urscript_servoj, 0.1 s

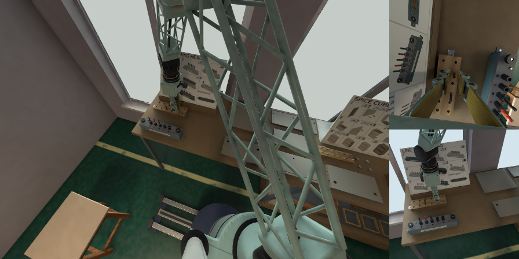R joints -44 49 100 0 31 133, 604 558 71, 0 0 -100, -100 -1 0, 25. Torso joints 225. Base. Camera 46 233 781, 51 18 -84, 33 -94 0
servoj([-0.7706, 0.8508, 1.7440, 0.0033, 0.5489, 2.3260])
rq_move(219)
set_torso([0.225])
set_base([0.000, 0.000, 0.0000])

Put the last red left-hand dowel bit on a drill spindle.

rq_move(255)
set_base([0.000, 0.000, 0.0001])
